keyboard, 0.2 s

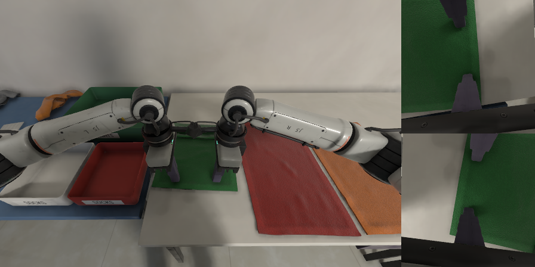R 49 447 247, -10 99 -7, 0 7 100, 0. L -78 447 248, 10 99 -7, 1 -7 -100, 0. Base. Head 0 46. Camera 1286, 0 72 70, 100 0 0

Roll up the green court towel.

R> f1 L> f2
